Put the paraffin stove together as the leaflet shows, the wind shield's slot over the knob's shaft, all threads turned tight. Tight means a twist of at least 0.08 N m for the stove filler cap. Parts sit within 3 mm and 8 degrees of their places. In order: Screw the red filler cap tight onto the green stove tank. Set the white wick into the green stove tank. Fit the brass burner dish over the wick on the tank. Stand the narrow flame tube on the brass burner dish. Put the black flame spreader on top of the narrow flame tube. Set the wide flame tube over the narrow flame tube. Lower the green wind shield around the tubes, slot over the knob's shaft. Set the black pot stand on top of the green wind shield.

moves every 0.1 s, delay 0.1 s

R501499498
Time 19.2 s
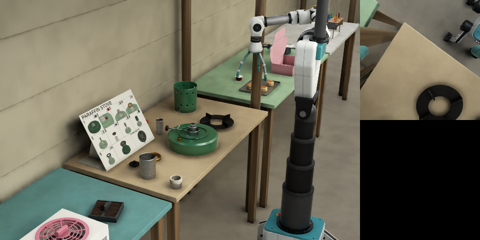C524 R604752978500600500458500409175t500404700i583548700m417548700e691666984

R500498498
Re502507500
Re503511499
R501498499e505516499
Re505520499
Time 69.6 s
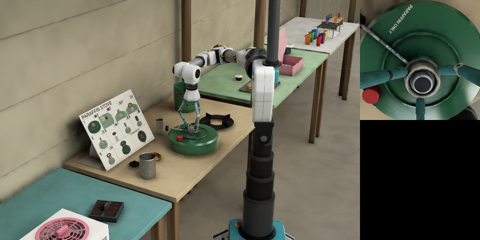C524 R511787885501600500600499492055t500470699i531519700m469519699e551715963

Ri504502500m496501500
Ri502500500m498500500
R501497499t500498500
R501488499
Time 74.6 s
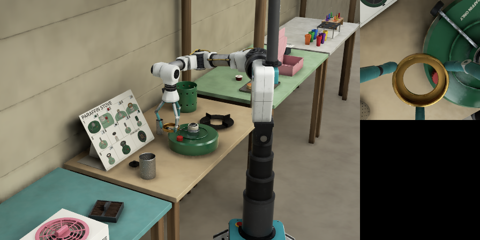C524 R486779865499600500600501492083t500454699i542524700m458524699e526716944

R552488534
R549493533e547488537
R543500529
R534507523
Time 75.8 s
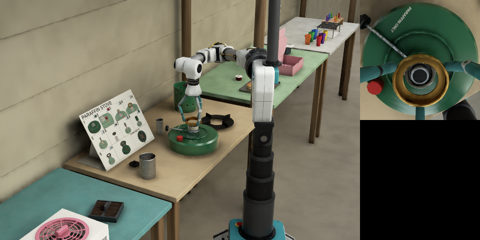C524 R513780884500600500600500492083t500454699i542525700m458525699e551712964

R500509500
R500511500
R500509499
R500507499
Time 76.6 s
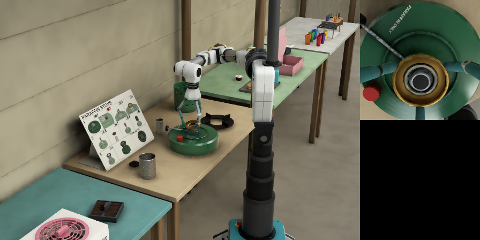C524 R512785885500600500600500492083t500454699i542525700m458525699e551714963

hold
R501506498
R501513498t500508500i489494499m512493499
R501516499t500503500i496498500m504498500
R500512499t500499500i501500500m499500500
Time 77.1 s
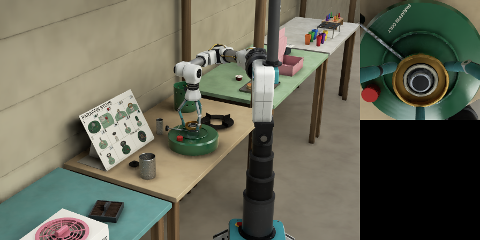C524 R512787884500600500600500492083t500454699i542525700m458525699e552715963

R501506499t500499500i501501500m499501500
Rt500498500i502501500m498501500
Rt500498500i502501500m498501500
Rt500493500i505503500m495503500
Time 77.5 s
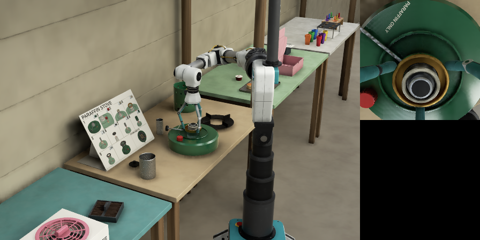C524 R512791884500600500600500492088t500451699i544526700m456526700e552716963

Rt500493500m496502500
Ri503501500
hold
R501493499
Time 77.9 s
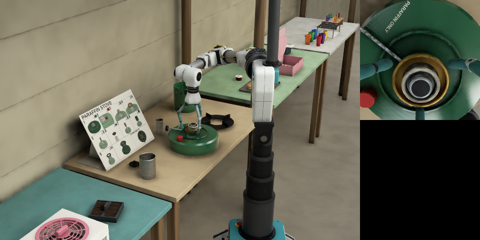C524 R512791884500600500600500492098t500444699i548528700m452528700e552716963

R501483499
R495470503t500506500i495497500m505497500
R486459511t500512500i491495500m509494500
R472459521t500512500i490494500m510494500
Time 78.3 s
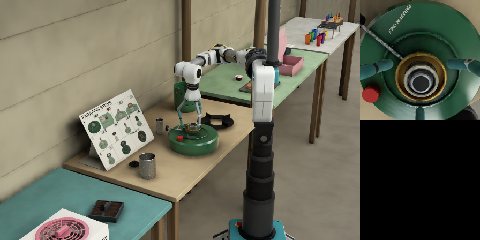C524 R512785885500600500600500492093t500448699i546526700m454527700e552715963

R460468531t500512500i490494500m510494500
R451482537t500512500i490494500m511494500
R447494541t500511500i489494500m511494500e502492502
R446503542t500504500i494497499m505497499
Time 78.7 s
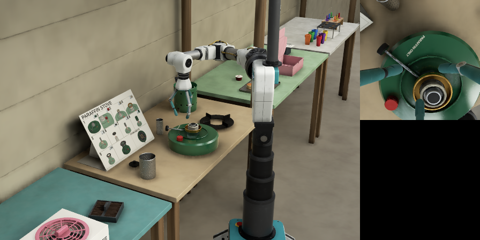C524 R498775896501600500600499492061t500464699i533519700m467519700e552710965

R447508542t500501500i499499500m501499500
R448513541t500501500i498499500m502499500
R450516539t500506499i493496499m508496499
R456518534t500501500i498499500m502499500
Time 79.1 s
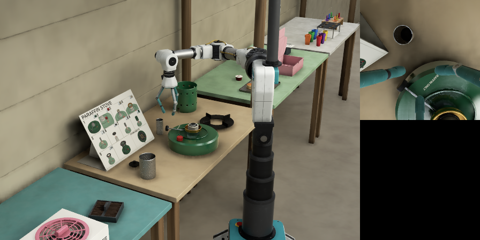C524 R480778910501600499600499492052t500468699i528516700m472516700e551710964

R464518528
R475518519t500498501
R486517511
R494514505
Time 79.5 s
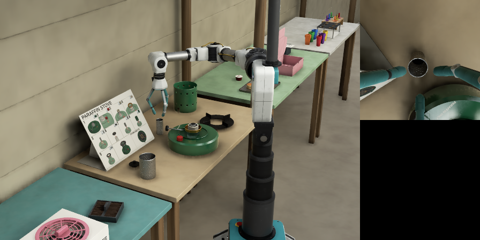C524 R468785920501600499600499492049t500468700i527515700m473515699e547712961

hold
R500502499
hold
hold
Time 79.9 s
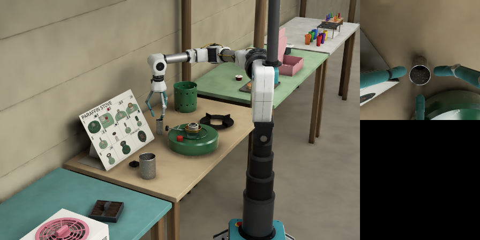C524 R467788921500600500600500492049t500469700i527516700m473515699e546713961

hold
R501509499
R502519498
R502530498
R501534499t500503500i498499500m502499500
